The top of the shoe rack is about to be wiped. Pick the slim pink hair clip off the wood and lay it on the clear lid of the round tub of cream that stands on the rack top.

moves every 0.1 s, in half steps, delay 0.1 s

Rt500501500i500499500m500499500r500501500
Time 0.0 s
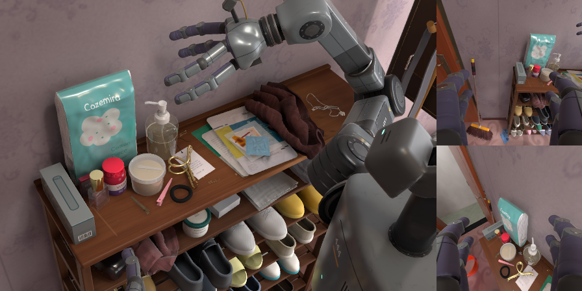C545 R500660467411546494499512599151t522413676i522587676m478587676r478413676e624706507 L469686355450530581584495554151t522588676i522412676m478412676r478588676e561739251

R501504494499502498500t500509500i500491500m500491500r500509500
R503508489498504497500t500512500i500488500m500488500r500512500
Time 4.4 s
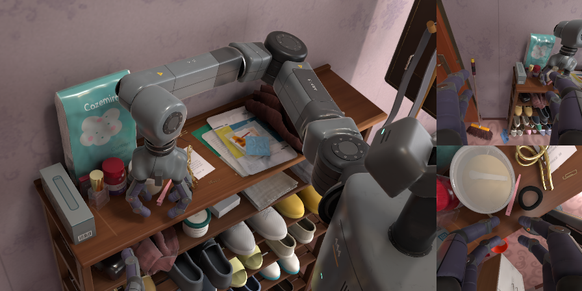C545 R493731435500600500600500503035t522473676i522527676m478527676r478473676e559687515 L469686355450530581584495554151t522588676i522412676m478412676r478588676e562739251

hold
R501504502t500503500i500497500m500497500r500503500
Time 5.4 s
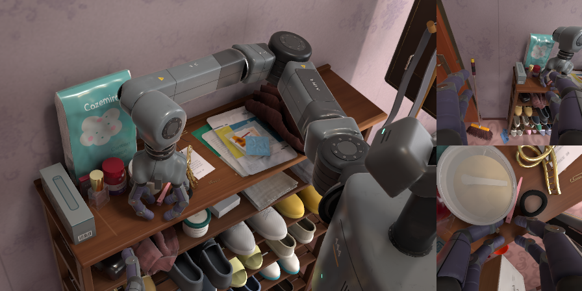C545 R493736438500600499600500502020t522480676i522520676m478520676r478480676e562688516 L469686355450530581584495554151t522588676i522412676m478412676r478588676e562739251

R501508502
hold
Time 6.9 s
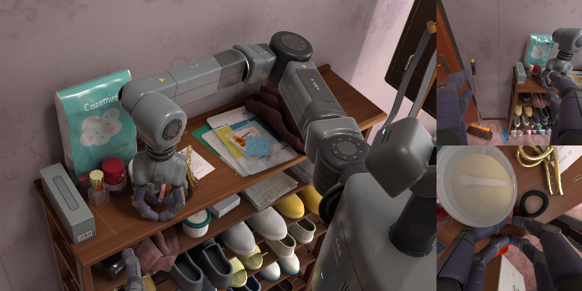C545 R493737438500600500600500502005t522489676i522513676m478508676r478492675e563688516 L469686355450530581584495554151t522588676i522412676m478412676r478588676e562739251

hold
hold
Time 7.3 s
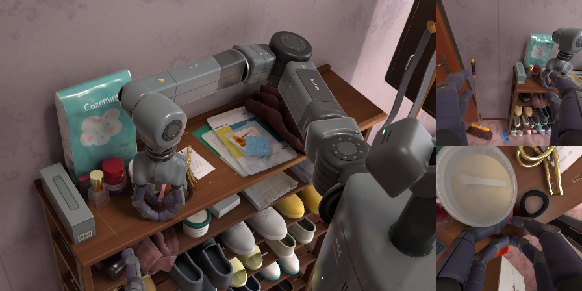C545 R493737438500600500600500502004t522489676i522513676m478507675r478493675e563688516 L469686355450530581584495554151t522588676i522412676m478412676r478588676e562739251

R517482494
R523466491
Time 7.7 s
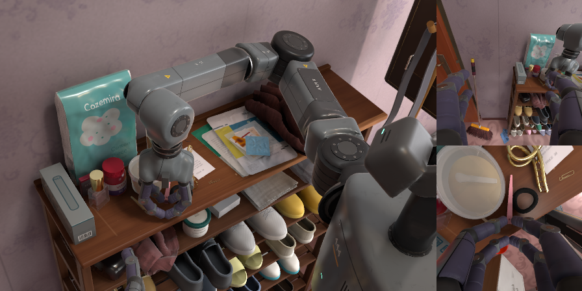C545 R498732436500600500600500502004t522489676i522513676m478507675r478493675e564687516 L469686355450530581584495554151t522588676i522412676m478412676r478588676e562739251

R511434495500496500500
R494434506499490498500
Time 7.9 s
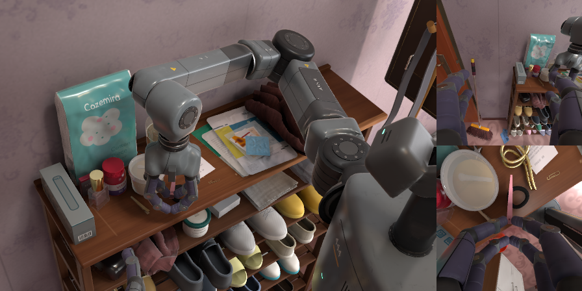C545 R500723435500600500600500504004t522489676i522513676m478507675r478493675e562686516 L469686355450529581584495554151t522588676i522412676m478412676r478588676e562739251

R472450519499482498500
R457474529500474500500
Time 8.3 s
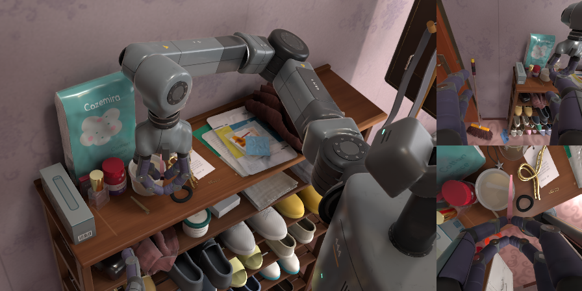C545 R492716440501600499598500519004t522489676i522513676m478507675r478493675e559686515 L469686355450530581584495554151t522588676i522412676m478412676r478588676e562739251

R473508517500492500500
R485508509
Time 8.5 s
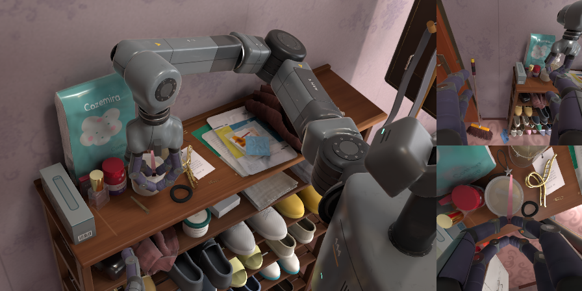C545 R489717442501600499597499522004t522489676i522513676m478507675r478493675e558686515 L469686355450530581584495554151t522588676i522412676m478412676r478588676e562739251

R493504504
R498500501501500502500
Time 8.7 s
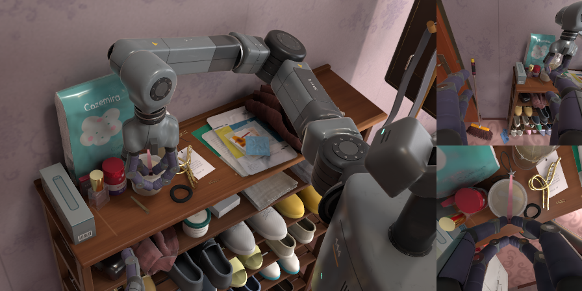C545 R488718443501600499597499523004t522489676i522513676m478507675r478493675e558686515 L469686355450530581584495554151t522588676i522412676m478412676r478588676e562739251

hold
hold
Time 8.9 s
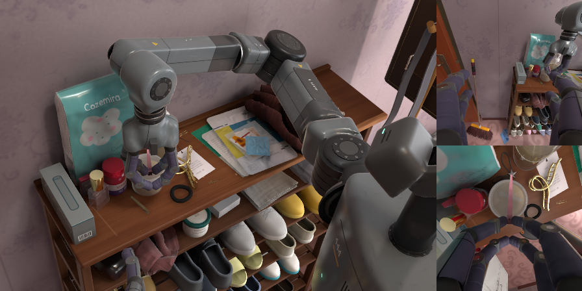C545 R488717443501600499597500523004t522489676i522513676m478507675r478493675e558686515 L469686355450530581584495554151t522588676i522412676m478412676r478588676e562739251

R500502500
R497506499
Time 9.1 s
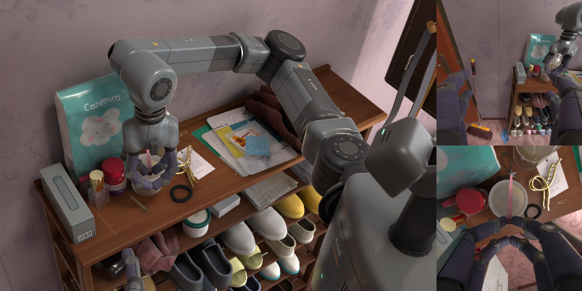C545 R488718443500600499597500523004t522489676i522513676m478507675r478493675e558686515 L469686355450530581584495554151t522588676i522412676m478412676r478588676e562739251

R497510499
R497512499t500508497i500488496m500491496r500509496
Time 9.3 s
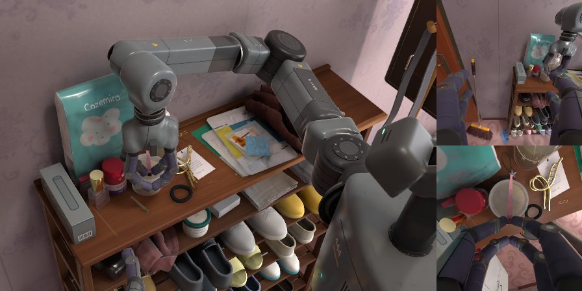C545 R488719443500600499597500523004t522489676i522513676m478507675r478493675e558686515 L469686355450530581584495554151t522588676i522412676m478412676r478588676e562739251

R497510499t500503499i500496499m500497499r500503499
R500508500t500499500i500501500m500501500r500499500
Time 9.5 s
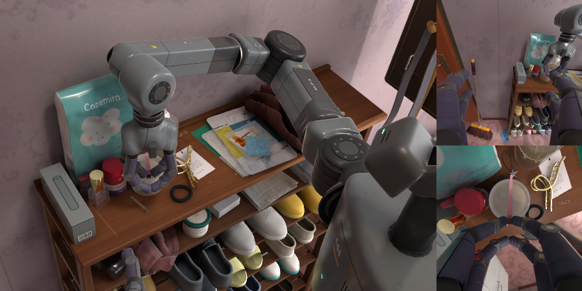C545 R487720443500600500597500523005t522489676i522513676m478507675r478492675e558687515 L469686355450530581584495554151t522588676i522412676m478412676r478588676e562739251

Rt500498500i500502500m500502500r500498500
Rt500497500i500503500m500503500r500497500
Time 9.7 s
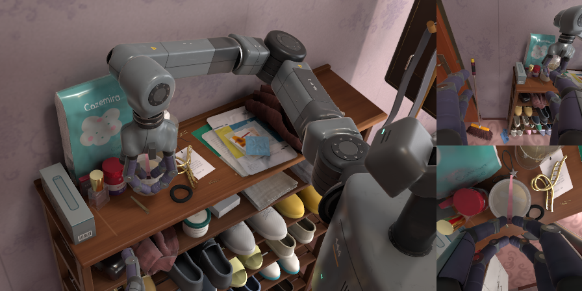C545 R487720443500600500597500523007t522488676i522514676m478508675r478491675e558687515 L469686355450530581584495554151t522588676i522412676m478412676r478588676e562739251

Rt500496500i500504500m500504500r500496500
Rt500492499i500508499m500511500r500490500
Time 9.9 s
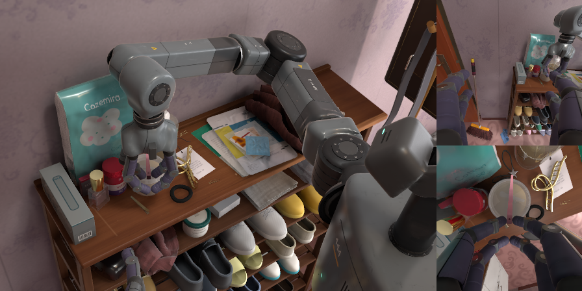C545 R487720443500600500597500523012t522485676i522516676m478510675r478489675e558687515 L469686355450530581584495554151t522588676i522412676m478412676r478588676e562739251

Rt500499500i500501500m500504501r500497501
R502492499t500494500i500507500m500510501r500490501
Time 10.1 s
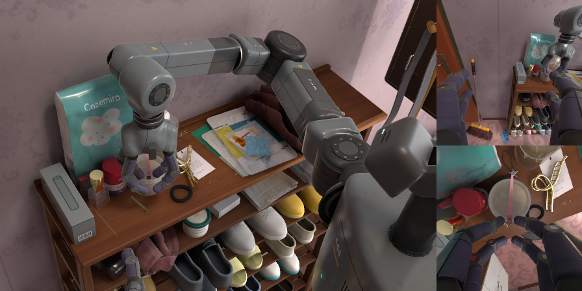C545 R487720443500600500597500523020t522481676i522520676m478516675r478484675e558687515 L469686355450530581584495554151t522588676i522412676m478412676r478588676e562739251

R504482500499500503500t500488500i500512500m500514500r500486500
R512474497502500511500i500510500r500487500
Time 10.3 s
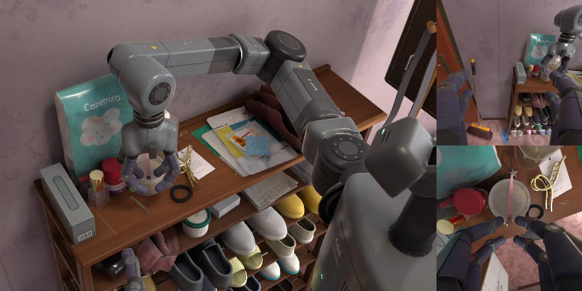C545 R488719443500600499597501523029t522476676i522525676m478522676r478478676e558686515 L469686355450530581584495554151t522588676i522412676m478412676r478588676e562739251

R523470495504500518500
R535468495505500527500
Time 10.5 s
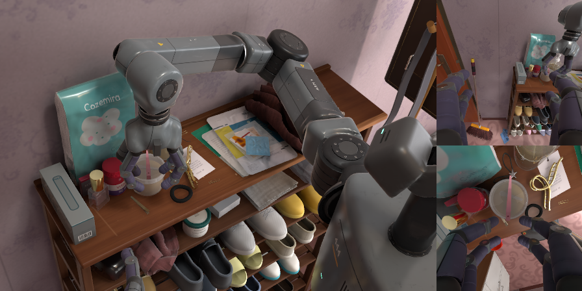C545 R490715442493600501597507523041t522470676i522530676m478529676r478471676e561686516 L469687355450530581584495554151t522588676i522412676m478412676r478588676e562739251

R545470493505500532500
R554474493507500534500r500499500
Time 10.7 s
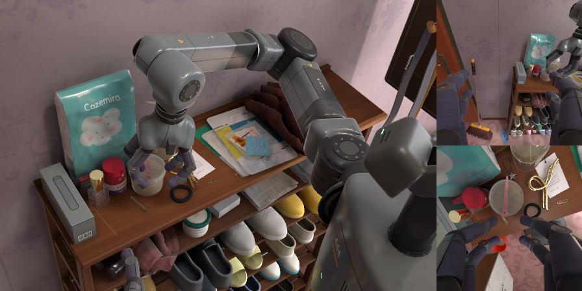C545 R494712442480598503596518523041t522469676i522530676m478530676r478470676e568685517 L469686355450530581584495554151t522588676i522412676m478412676r478588676e562739251

R559476489505500535500
R556482489503500528500
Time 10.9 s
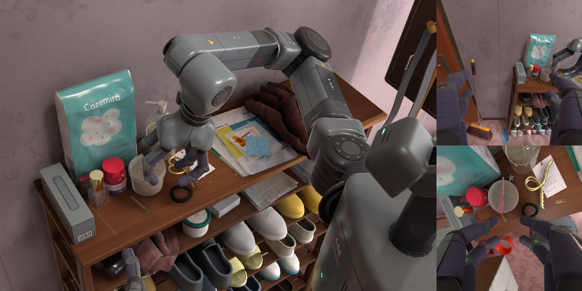C545 R500709441467594506592531524041t522469676i522530676m478530676r478470676e578685519 L469686355450530581584495554151t522588676i522412676m478412676r478588676e562739251

R550488490503500517500
R535492495502498511500e529514498
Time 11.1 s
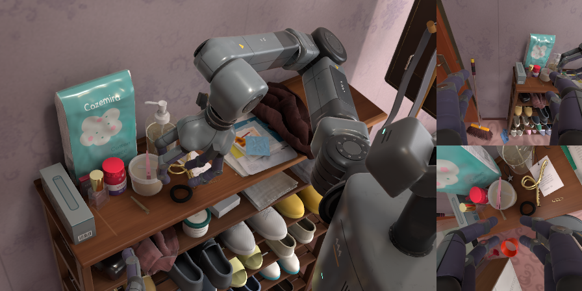C545 R506708440460591507589538524041t522469676i522530676m478530676r478470676e585685519 L470686355450529581584495554151t522588676i522412676m478412676r478588676e562739251

R515496498e507518500
hold
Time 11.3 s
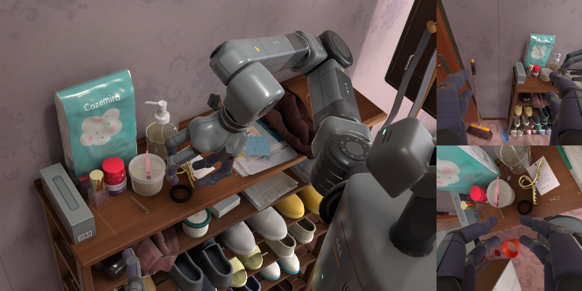C545 R508707439457590507588540525041t522469676i522530676m478530676r478470676e586688519 L469686355450530581584495554151t522588676i522412676m478412676r478588676e562739251

hold
hold
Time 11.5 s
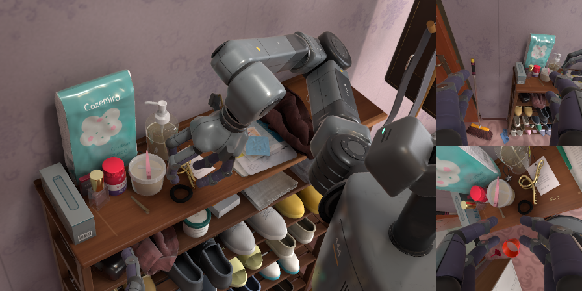C545 R508707439458590507588540525041t522469676i522530676m478530676r478470676e586688519 L469686355450530581584495554151t522588676i522412676m478412676r478588676e562739251

hold
hold
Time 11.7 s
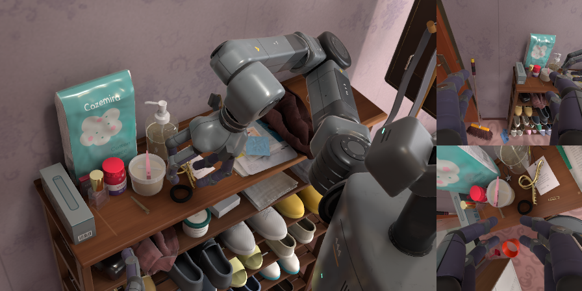C545 R508707439458590507589539525041t522469676i522530676m478530676r478470676e586688519 L469686355450530581584495554151t522588676i522412676m478412676r478588676e562739251

hold
hold
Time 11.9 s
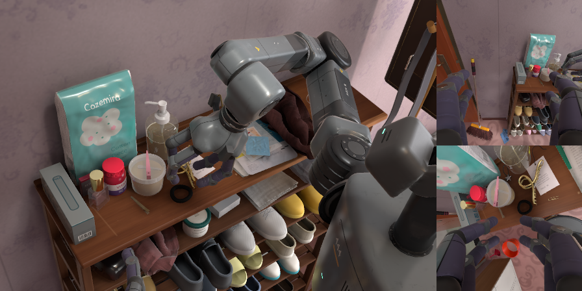C545 R508707439458590507589539525041t522469676i522530676m478530676r478470676e586688519 L469686355450530581584495554151t522588676i522412676m478412676r478588676e562739251

hold
hold
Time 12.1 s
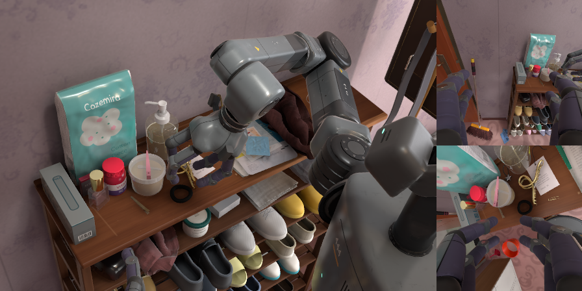C545 R508707439458590507589539525041t522469676i522530676m478530676r478470676e586688519 L469686355450530581584495554151t522588676i522412676m478412676r478588676e562739251

hold
hold
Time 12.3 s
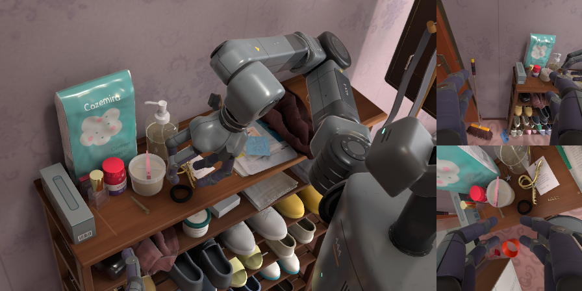C545 R508707439458590507589539525041t522469676i522530676m478530676r478470676e586688519 L469686355450530581584495554151t522588676i522412676m478412676r478588676e562739251

hold
hold
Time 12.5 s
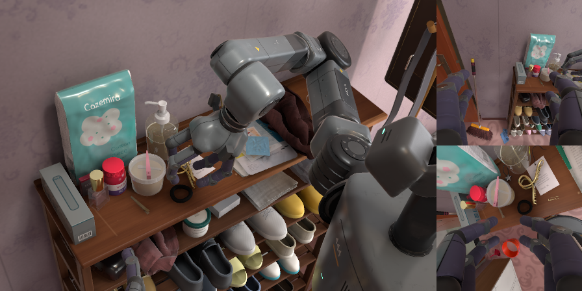C545 R508707439458590507589539525041t522469676i522530676m478530676r478470676e586688519 L469686355450530581584495554151t522588676i522412676m478412676r478588676e562739251

done
